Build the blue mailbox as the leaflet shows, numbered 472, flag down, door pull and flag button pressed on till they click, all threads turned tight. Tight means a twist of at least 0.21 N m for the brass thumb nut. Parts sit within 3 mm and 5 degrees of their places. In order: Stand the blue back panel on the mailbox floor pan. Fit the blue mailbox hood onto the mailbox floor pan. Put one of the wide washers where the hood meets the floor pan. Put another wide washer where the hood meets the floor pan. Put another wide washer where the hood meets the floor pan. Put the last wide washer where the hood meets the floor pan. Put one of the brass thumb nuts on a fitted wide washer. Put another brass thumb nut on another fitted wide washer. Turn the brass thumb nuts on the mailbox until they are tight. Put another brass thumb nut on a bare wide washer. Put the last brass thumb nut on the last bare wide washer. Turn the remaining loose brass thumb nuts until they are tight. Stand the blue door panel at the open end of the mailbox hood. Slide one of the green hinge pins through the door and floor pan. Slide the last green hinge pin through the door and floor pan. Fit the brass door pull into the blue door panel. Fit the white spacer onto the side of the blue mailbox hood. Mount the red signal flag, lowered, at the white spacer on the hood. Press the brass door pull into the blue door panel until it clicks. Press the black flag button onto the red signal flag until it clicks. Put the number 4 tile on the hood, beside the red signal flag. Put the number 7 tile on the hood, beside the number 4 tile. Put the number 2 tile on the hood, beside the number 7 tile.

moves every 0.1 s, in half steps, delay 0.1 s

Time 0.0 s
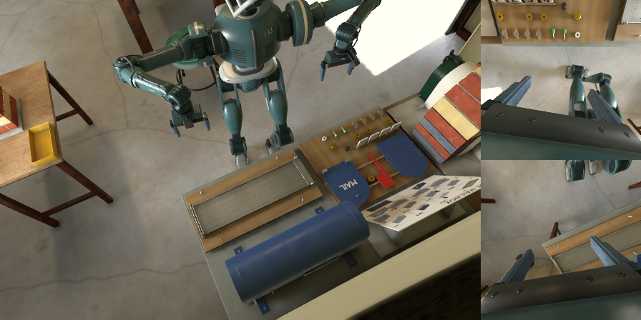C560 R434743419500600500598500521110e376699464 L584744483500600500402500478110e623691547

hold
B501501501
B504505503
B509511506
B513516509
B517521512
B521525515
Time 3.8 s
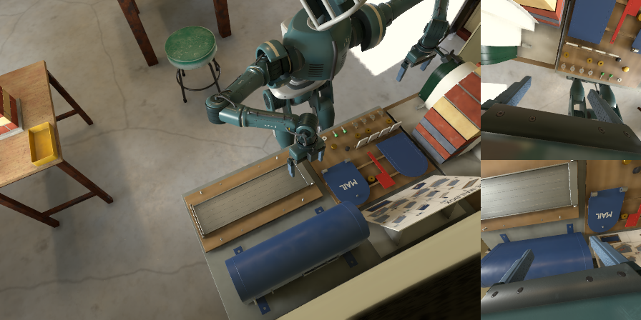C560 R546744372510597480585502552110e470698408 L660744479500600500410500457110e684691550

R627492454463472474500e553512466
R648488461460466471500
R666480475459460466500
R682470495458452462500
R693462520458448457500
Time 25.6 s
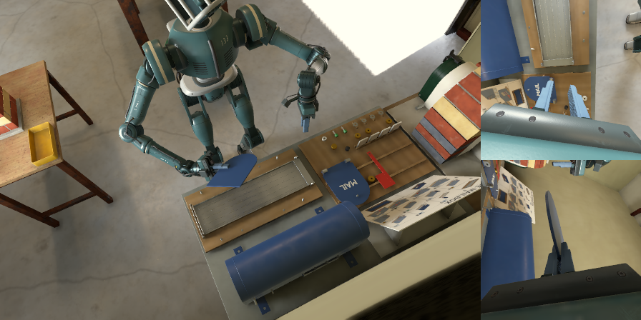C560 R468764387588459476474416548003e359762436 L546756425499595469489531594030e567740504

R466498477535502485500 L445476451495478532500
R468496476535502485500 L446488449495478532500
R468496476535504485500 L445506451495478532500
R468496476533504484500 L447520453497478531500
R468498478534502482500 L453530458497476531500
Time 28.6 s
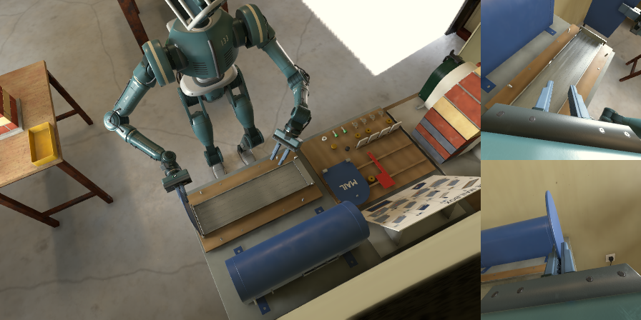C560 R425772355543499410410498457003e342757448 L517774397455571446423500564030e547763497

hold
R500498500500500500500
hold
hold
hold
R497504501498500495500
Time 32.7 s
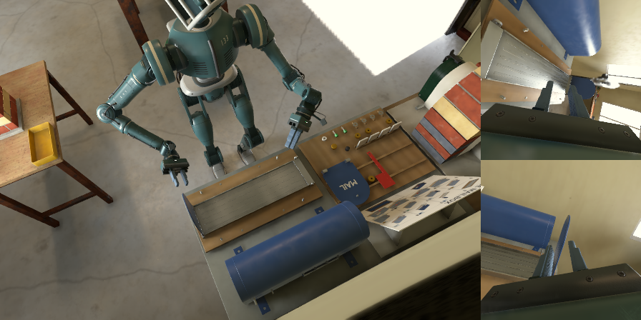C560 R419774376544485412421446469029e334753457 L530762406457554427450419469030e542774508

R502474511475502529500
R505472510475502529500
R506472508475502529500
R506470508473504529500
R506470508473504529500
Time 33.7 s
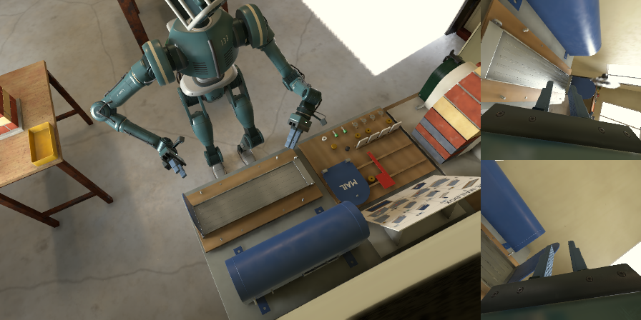C560 R422759381552469420461408511029e332746454 L530762406457554427450419469030e542774508

R507468505473504527500
R507472505474504525500
R504482501484502515500
R502494501
hold
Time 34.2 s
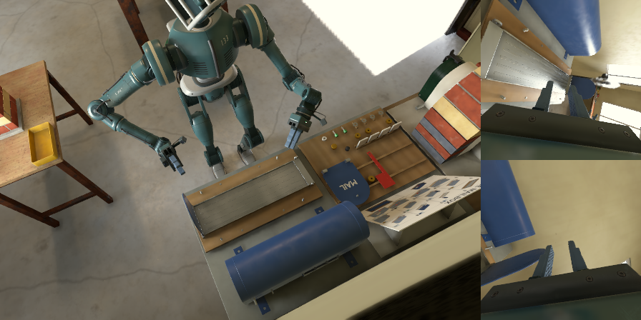C560 R423752382556464425480407530029e331742453 L530762406457554427450419469030e542774508

hold
R502488501488502510500
R506476502477504522500
R508468501472506526500
R508468503472506526500
R508468501472504526500
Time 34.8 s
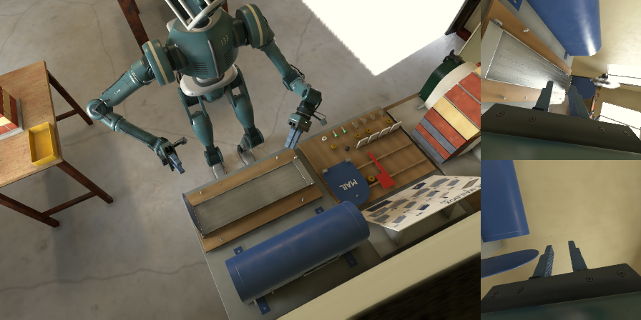C560 R425748382559461430495411545029e330739452 L530762406457554427450419469030e542774508

R508468501472504526500
R509468499470506525500
R509468499470506525500
R509468499470504525500
R509468499470504525500
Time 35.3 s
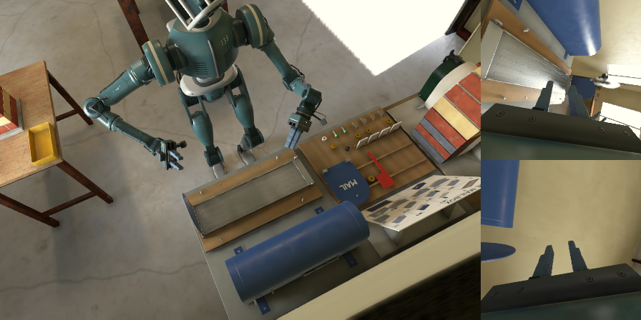C560 R427740382565457437515426565029e330736450 L530762406457554427450419469030e542774508

R510470497470506525500
R510470495470506523500
R509468493469504523500
R509470493469504523500
R510470491469504523500
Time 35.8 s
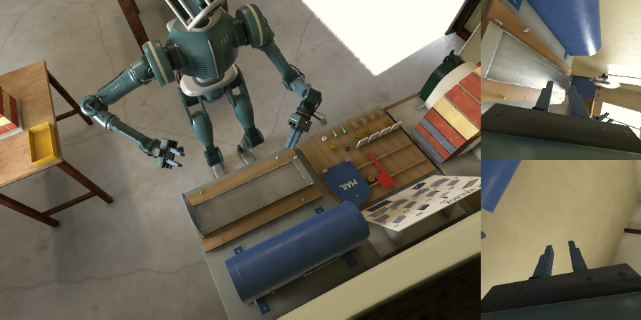C560 R429731381573456448533456583029e330731448 L530762406457554427450419469030e542774508

R510470491470504523500
R509470486469504523500
R512472485469504523500
R511476481469504521500
R512478479467504520500
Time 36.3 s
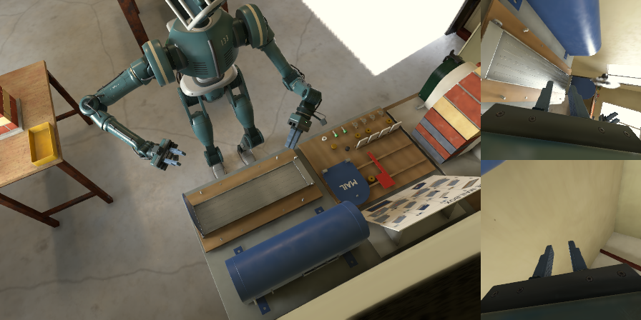C560 R432724378579458456542486590029e330730446 L530762406457554427450419469030e542774508

R511482474467504520500
R510488472467504520500
R509496469467504522500
R510504467467504522500
R508512467467504520500
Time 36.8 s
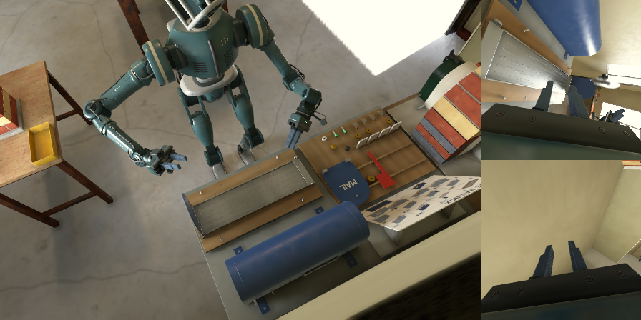C560 R435720370586462467544525586029e335734441 L530762406457554427450419469030e542774508

R507518469467502520500
R506524470467502520500
R506526472470502519500
R504518482481502512500
hold
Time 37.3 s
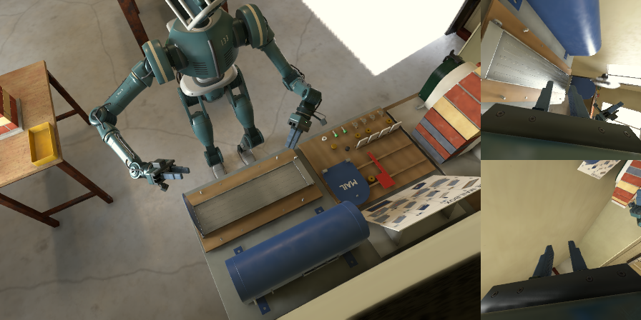C560 R436725362592469475539555573029e341737435 L530762406457554427450419469030e542774508

hold
hold
B503499500
B512498500
B525496500
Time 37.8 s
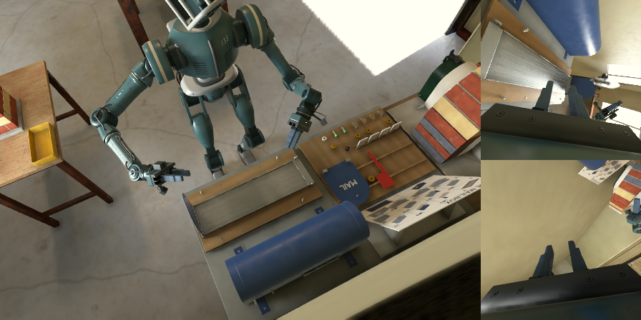C560 R437725361592469475539557573029e341737433 L530762405457554427450419470030e543774507

R501504496 B538494500
B549493500
B557492500
B562491500
B564490500
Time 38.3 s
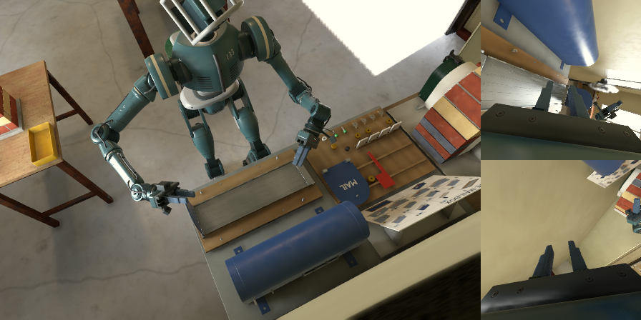C560 R443726338592469475539556573029e347737415 L537762383457554427450419469030e548774488

B563490500
B558491499
B551492499
B541494500
B530495500
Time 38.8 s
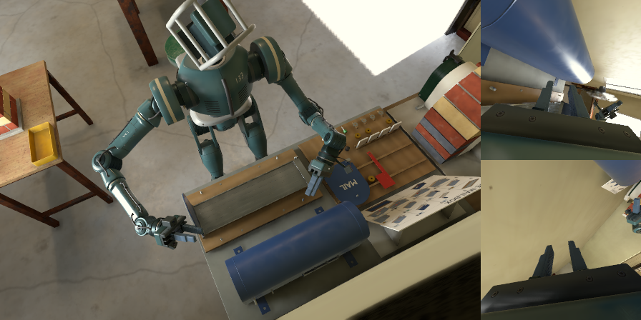C560 R452726308592469475539556573029e356737384 L545762353457554428450419469030e557774457

B517497500
hold
hold
hold
hold
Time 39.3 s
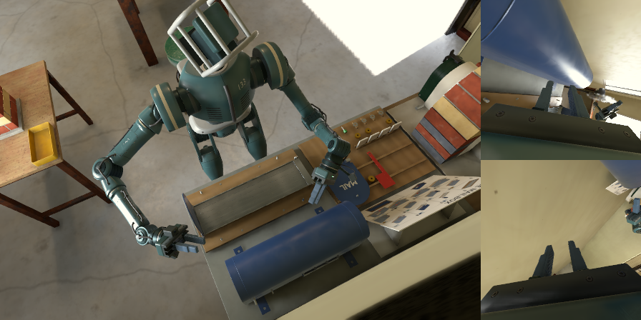C560 R453725303592469475539557573029e358737376 L547762347457554427450419470030e559774449

hold
hold
hold
R501514490487500508500 L536494519490490509500
R504530478471502515500 L573488539482482519500
R507536475465502519500 L594490546479478524500
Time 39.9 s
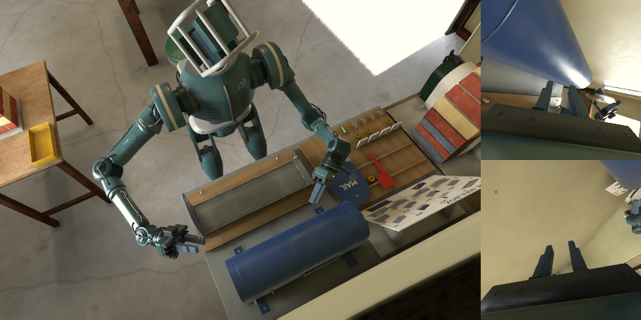C560 R453728301593471477537562569029e360739374 L552761349459549423455416471030e559776455

R506540477465500519500 L596494541478478526500
R504542476465500519500 L599502533476480525500
R506544479465500519500 L601510526476482525500
R506546479465500519500 L600516506476482525500
R506550477466500518500 L593520484478482526500
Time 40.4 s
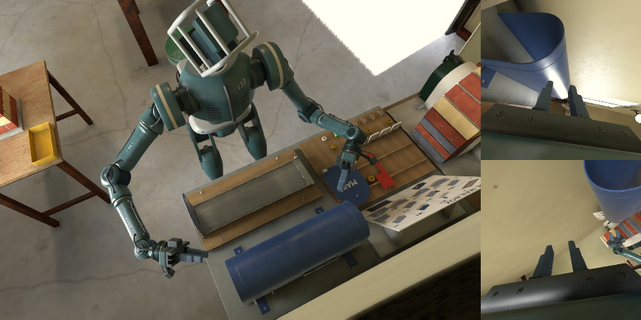C560 R455738295597481484524586544029e368742369 L578761359465522409480403485030e556781464

R508554477466500518500 L565518460480486525500
R510556478466500518500 L535512444482488519500
R512560479465498519500 L511506451487492512500
R516564478467498520500 L499502468493496508500
R524562479471498515500 L497500484
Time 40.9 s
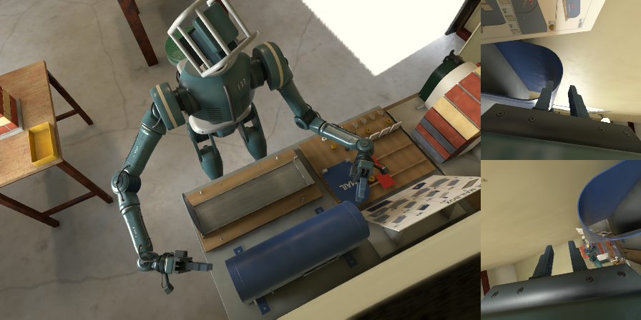C560 R457753289599494489508599515029e378746364 L590764348473501404499400499030e552780454

R529554483476498513500 L498500493
R527536489485500507500
R522518493494500504500
R512506496
R505500498499500502500
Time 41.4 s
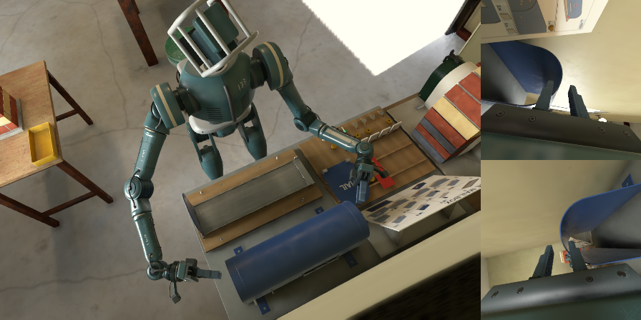C560 R464763285600500491500600500029e388748360 L589764347474500404499400500030e552780453

hold
R500500500
hold
hold
R513500500 L493500489500498500500
R528500499 L490500475
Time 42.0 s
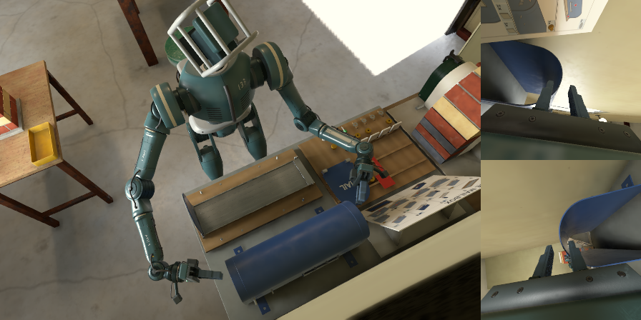C560 R465764285600500491499600500029e388748360 L589765346474501403499400500030e552780453

R544500497 L487498459
R551502495 L488500451
R553500494 L485500448
R549500494 L487500453
R537500496500500500500 L489500464
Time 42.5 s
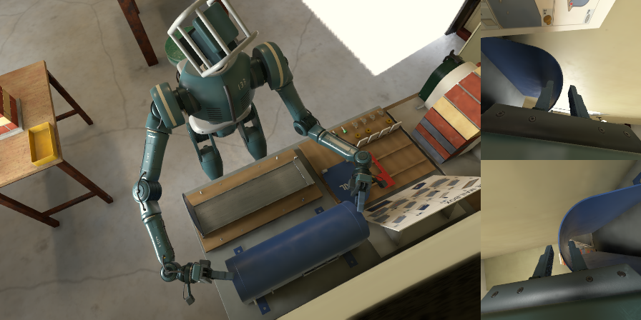C560 R476764284600500491500600500029e395748358 L586764335474500403499400500030e551778446

R526500499 L494500476
R513500498 L496500488
R504500499 L499500496
hold
R497500501500500500470 L500500500500500500470
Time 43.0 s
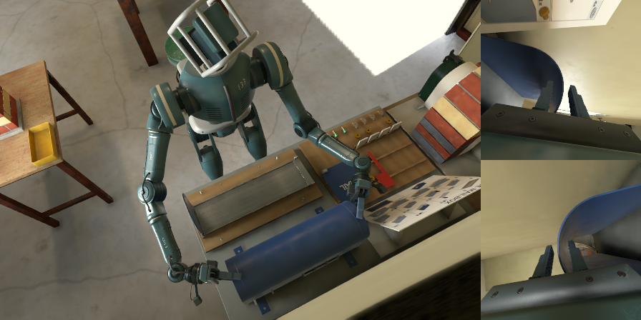C560 R481764284600500491500600499029e399748357 L584764331474500403499400500030e551776441

hold
R500500500
hold
hold
hold
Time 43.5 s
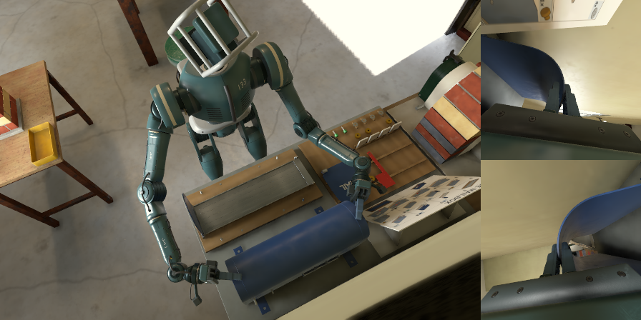C560 R481764284600501491499600500006e399748357 L584765331474499403499400501008e550776441

hold
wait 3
L502496501
hold
hold
hold
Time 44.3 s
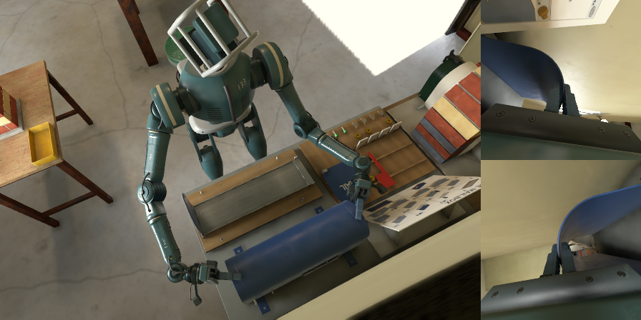C560 R481764284600500491500600500006e399748357 L584764331473499404499400501008e551776441

R500496500 L503494499
R500488500 L500486500
R499460502 L500460500
R498430506 L499432504
R493414521 L494416521
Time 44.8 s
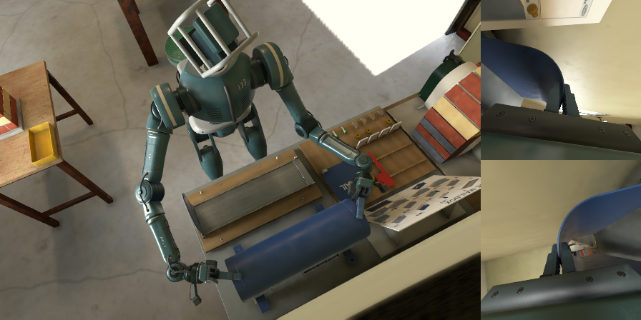C560 R481759284600501491499600501006e398748357 L585759331473501404499400499008e552776442

R485422541 L488424540
R480436563 L484438558499500502500e499516533
R476444579496500499500 L481446570
R478454590496500499500 L485454577499502502500
R485458596496500499500e422472540 L493460578499502502500
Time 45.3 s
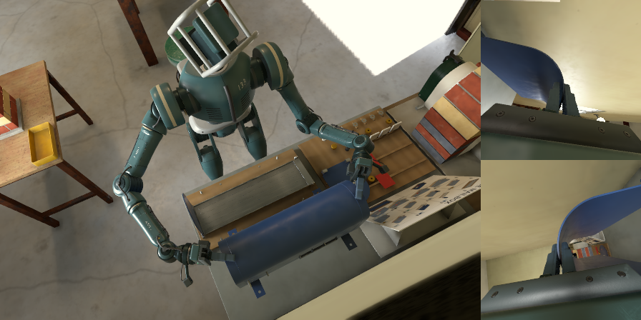C560 R477742298599500488500600501006e378742362 L581743344473501404499400499008e554777448

R497464603496502499500 L506468579499504502500
R508472609497502501500 L519474577499506502500
R517480612497504501500 L533482575499508502500
R524486611498504499500 L539488569500508500500
R524492594498502499500 L535492555499508502500
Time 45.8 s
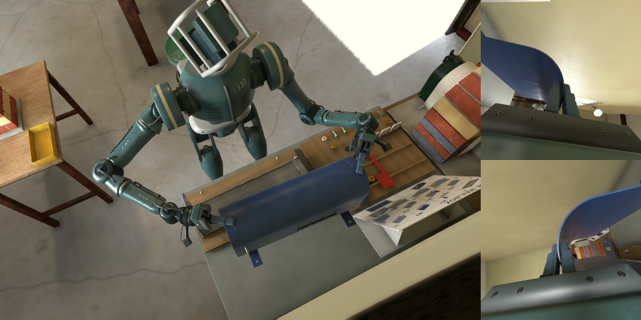C560 R479736328598500480500600501006e359735374 L586735366465501406499400500008e560777462

R519492571497500501500 L529494542499504502500
R517494559497500501500 L524496534499502502500
R515496559498500499500 L524496534499502502500
R516496561498500499500 L524496534500504500500
R516494557497500501500 L523496531
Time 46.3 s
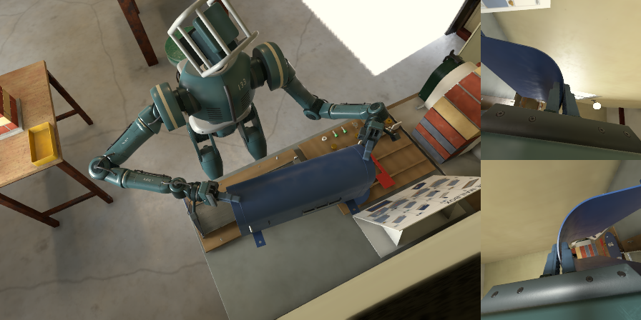C560 R483735344597500475500600501006e357733375 L592734376459500409499400500008e564775466

R511494536497496501500 L516496521499500502500
R505498517
R501500504
R499498504497494501500
hold
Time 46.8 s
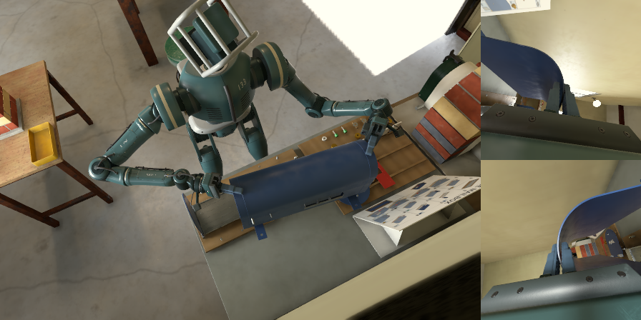C560 R484734348597500474500600501006e357733375 L594734379458500409499400500008e565774467

hold
B498502496
B495505489
B491509481
B487513473
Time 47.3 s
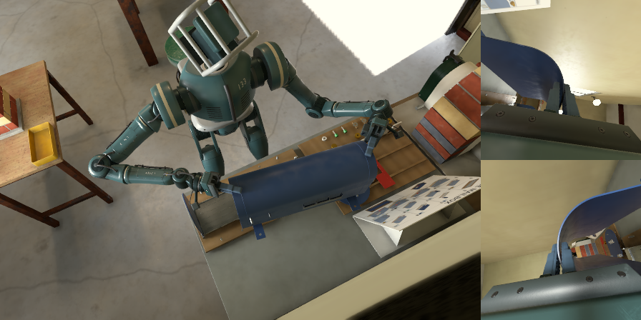C560 R482734350596500472500600501006e356732380 L593734377455500410499400500008e566774466

B484516465
B482519457
B479523450
B476527444
B473529438
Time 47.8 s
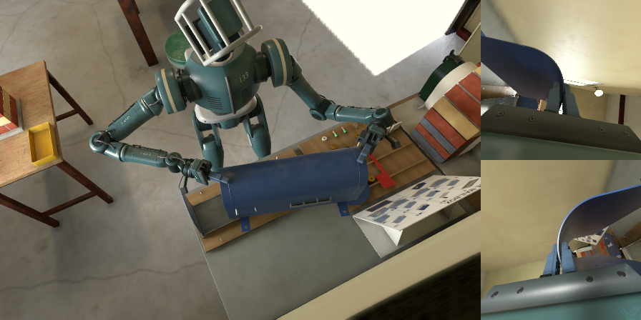C560 R470734362590500457500600500006e350732412 L583734370441500419499400501008e572774462

B471531433
B470534428
B468537424
B467538420
B466539418
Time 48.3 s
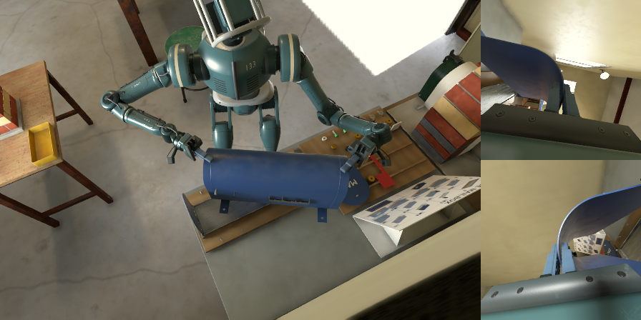C560 R454734385575500434500600500006e352732465 L566734363422500438500400501008e579774454

B465540416
B465541415
R503498503 B465541415
B465541415
B465540416
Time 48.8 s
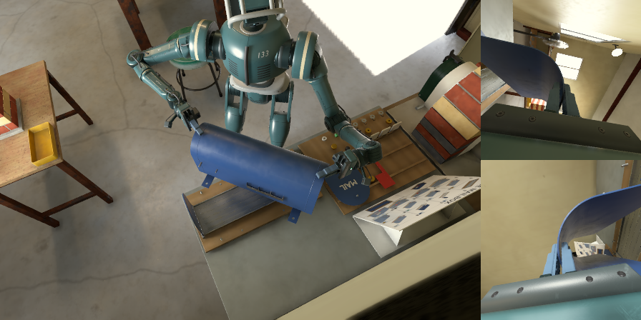C560 R444734415552500414500600500006e372732522 L544734359406500465500400501008e585774442

L502498501502496501500 B466539418
B467537421
B469535425
B470533429
B472531434
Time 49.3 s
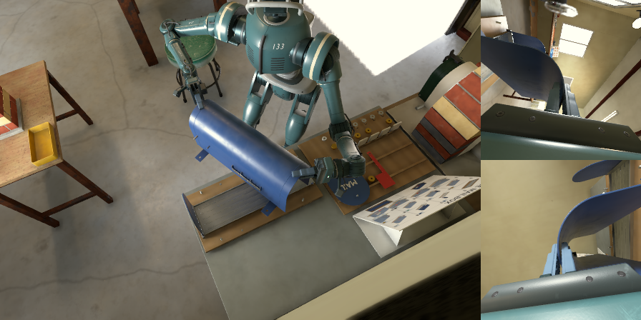C560 R444734444526500403500600500006e405732568 L524734363400500492500400501008e586774431

B474529440
B477526446
B480522452
B483518459
B485515467
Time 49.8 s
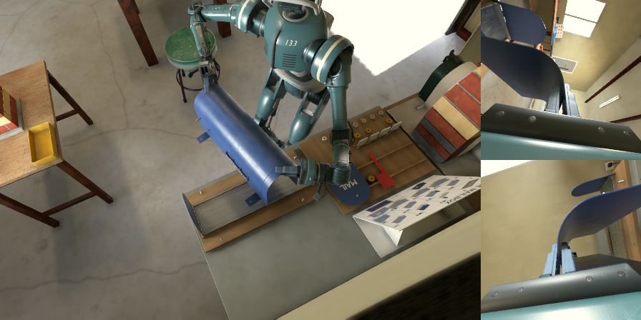C560 R449734463506500400500600500006e434732592 L511734368401500512500400501008e586774423

B488511475
R502498501499498502500 B492508483
B496504490
hold
hold
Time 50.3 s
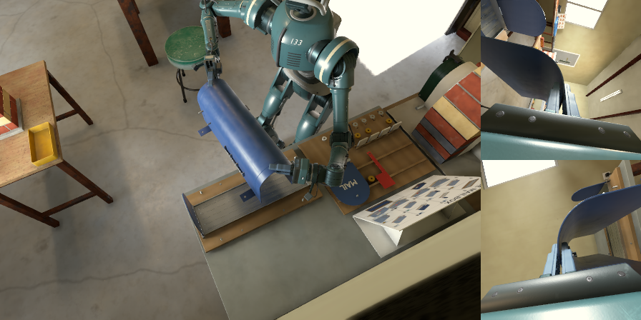C560 R451734469501500400500600500006e444733598 L508734370402500517500400501008e585774421

hold
hold
hold
R514506467500496500500 L517506470
R526514433 L535514438
R533516414499494502500 L544516420502494501500
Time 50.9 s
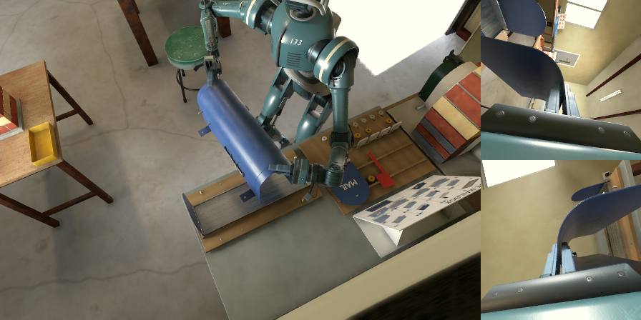C560 R452735465502500400501600500006e440735591 L510735367401500517500400501008e586772418

R532516416499494502500 L542516424
R533516420 L541514426500494500500
R533518420500494500500 L541516426
R532518418 L540518423502494501500
R531520420500494500500 L540520425502494501500
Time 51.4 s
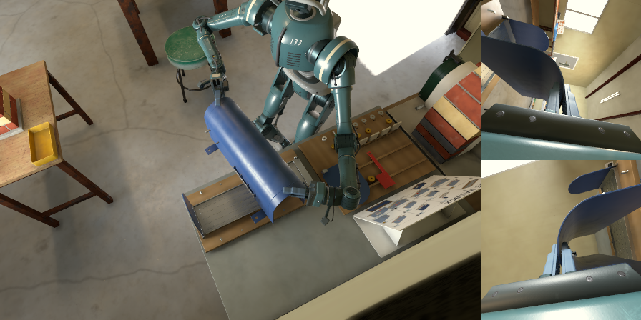C560 R460741442505500400500600500006e435742566 L521741346401499515501400501008e587762409

R527530435 L532530439502494501500
R520542456500496500500 L524542458
R512550479 L510550478
R505550493 L503550492
R502538501 L498538499
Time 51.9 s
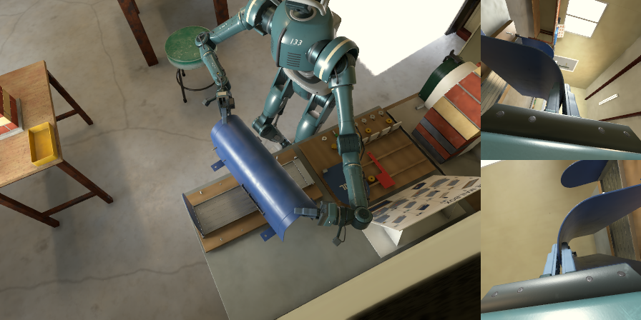C560 R465751429507500400500600500006e440753556 L528751335401499513501400500008e586754403

R501522503 L498522499
R504508501 L498508499500496500500
hold
hold
R500502500
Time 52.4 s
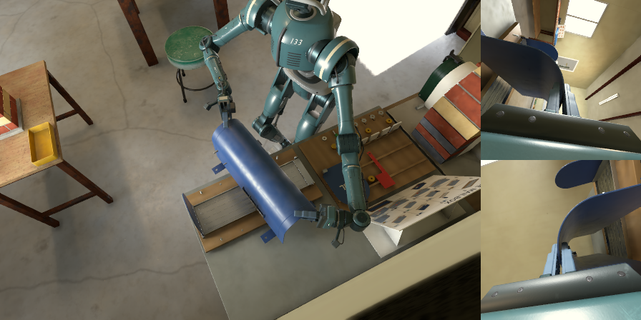C560 R465755430507500400499600500006e441756556 L528755335401498513502400501008e585754403

R500504500501502498524 L497504497501498498523
hold
hold
hold
L500500500
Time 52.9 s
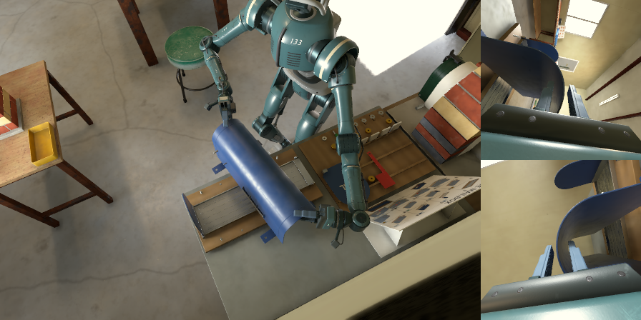C560 R465756429506500400500600500030e442756556 L528756335401499513501400501031e585754403

hold
R499500504 L504500499
R498500525 L524502498
R498500546 L547500493
R498500559 L558498493
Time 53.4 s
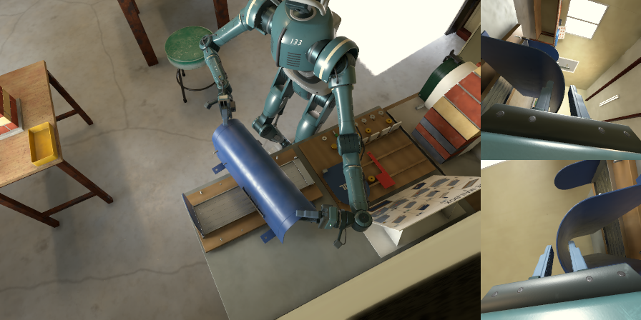C560 R465756433506501400500600501030e441756558 L531756334401499512501400501031e586754403

R491498561501500503500 L560494492
R464494566502498513500 L564472493500502494500
R433488569504496525500 L563444497500506487500
R414484569506496532500 L540418514500508483500
R409482565508496532538 L507408534501508479500
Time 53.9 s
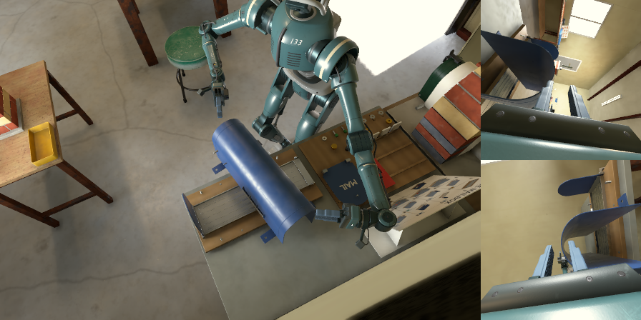C560 R455754450507504400488599503030e441750577 L547748333401505515495400501031e594747400

R408482563507494534500 L483414553500510477500
R408482563509494535500 L473424569500510477500
R407482564509494533500 L466438583498512476500e529508513
R407480564509494533500 L461452592496512475500e538500512
R409482565511494534500 L457466597496514475500e531498509
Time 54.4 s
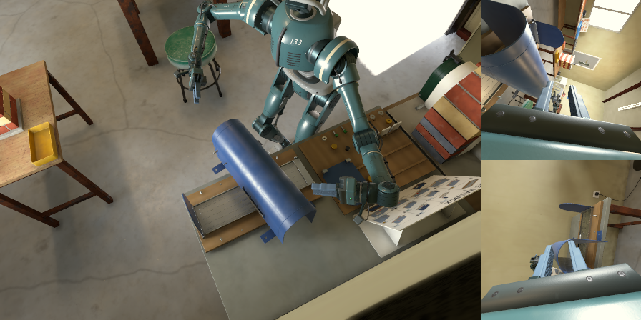C560 R431749467510514401458590509034e441735593 L542728350406527523473404503031e600749403

R409482565512494536500 L455476601497514473500e518498504
R411484566513494534500 L459486604495514473500e508498501
R410484568513494534500 L460492605491516471500e519484500
R411486570516494533500 L460500605490516473500e527470497
R410488572516492533500 L460508605490516473500e520466492
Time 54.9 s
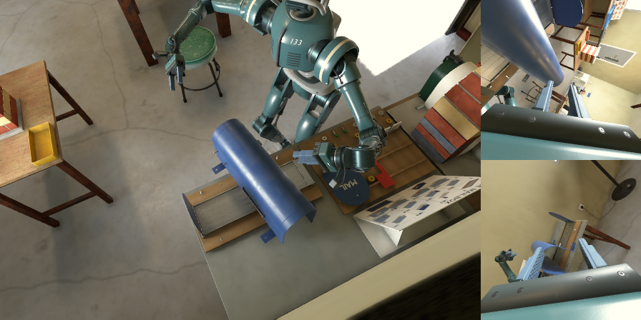C560 R407745485508528404431571515068e443726600 L530723376420551531451414513031e606747404

R412494575518492534500 L460514605489518473500e502472488
R414498575520494533500 L461514603486518474500e487472483
R415504578521494531500 L463520604483518475500e475474480
R422508574520494528500 L464524602482518474500e455484478
R452508546515496518500 L462526599479520476500
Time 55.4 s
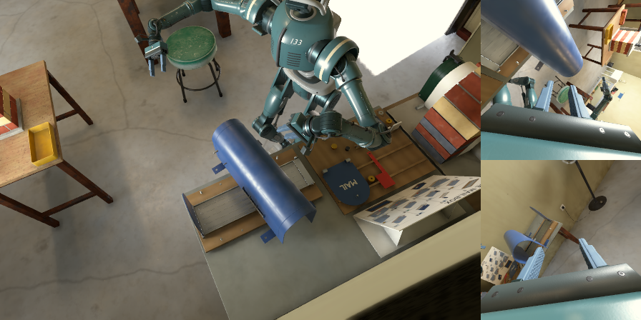C560 R382744507503548412412542520068e441723598 L519728406443575534433434533031e604739400

R481504517506498506500 L462528599476522479500e430482475
L463532597475522480500e425478477
L468530590476522485500e428472481
L478520556484514490500e453478488
hold
